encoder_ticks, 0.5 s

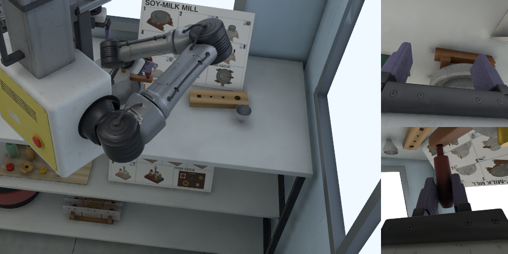R joints 103 -3 -112 123 51 -98 133, 401 70 1036, 77 -4 -64, 6 100 0, 24. L joints 102 72 -117 120 85 -75 -92, 417 369 973, 0 0 -100, 64 -77 0, 94. Torso joints 361. Base. Camera -483 -873 2197, 51 42 -75, 70 -71 8
3218,2008,774,3443,2625,934,3566,24,3206,2864,719,3412,3020,1198,1000,94,361,0,0,2048

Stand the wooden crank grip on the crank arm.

3201,2003,758,3437,2608,936,3574,0,3206,2864,719,3412,3020,1198,1000,94,361,0,0,2048
